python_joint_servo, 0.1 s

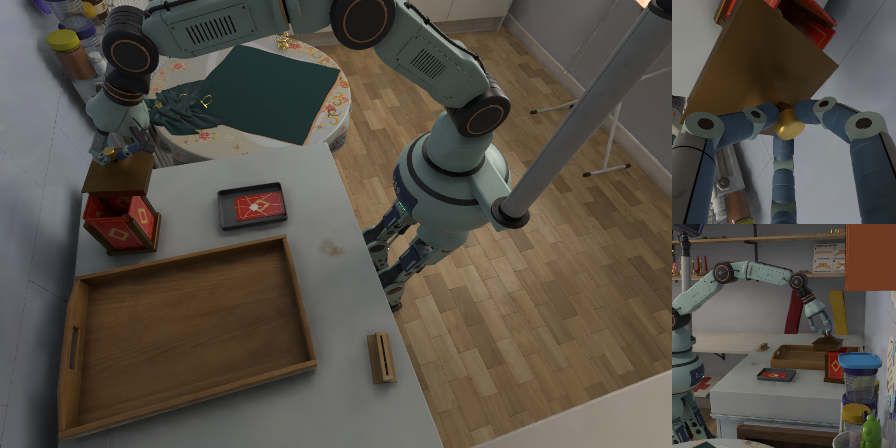R joints 4 44 55 0 47 -1, 763 -48 241, 49 -3 -87, 87 -4 49, 17, tips 0 -14 145, 15 9 146, -16 9 146. Torso joints 313. Base. Camera 509 526 775, -21 -49 -85, -96 28 7
arm.servo_j([0.062, 0.761, 0.958, 0.001, 0.821, -0.015])
arm.gripper.move(0.017)
arm.move_thumb(0.000, -0.014, 0.145)
arm.move_index(0.015, 0.009, 0.146)
arm.move_middle(-0.016, 0.009, 0.146)
torso.move(0.313)
base.move(0.000, 0.000, 0.000)

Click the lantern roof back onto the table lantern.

arm.servo_j([0.021, 0.880, 0.733, -0.010, 0.925, 0.003])
arm.gripper.move(0.003)
arm.move_thumb(0.000, 0.007, 0.134)
arm.move_index(-0.014, -0.004, 0.126)
arm.move_middle(0.014, -0.006, 0.125)
